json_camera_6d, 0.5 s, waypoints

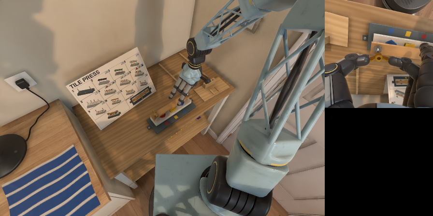R 141 -101 889, -4 56 83, -72 55 -41, 39, tips 0 -32 158, 30 100 174, 0 31 160, -30 103 174. Base. Head 1 59. Camera 1646, 0 -52 -85
{"arm": {"position": [0.141, -0.101, 0.889], "rotation": [0.690, 0.615, -0.380, -0.722, 0.554, -0.414], "gripper": 0.039, "thumb": [0.000, -0.032, 0.158], "index": [0.030, 0.100, 0.174], "middle": [0.000, 0.031, 0.160], "ring": [-0.030, 0.103, 0.174]}, "base": [0.000, 0.000, 0.000], "head": [0.023, 1.023]}

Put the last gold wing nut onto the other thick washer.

{"arm": {"position": [0.145, -0.093, 0.895], "rotation": [0.690, 0.615, -0.380, -0.722, 0.554, -0.414], "gripper": 0.025, "thumb": [0.000, -0.026, 0.156], "index": [0.030, 0.100, 0.175], "middle": [0.000, 0.021, 0.157], "ring": [-0.030, 0.108, 0.170]}, "base": [0.000, 0.000, -0.001], "head": [0.022, 1.025]}
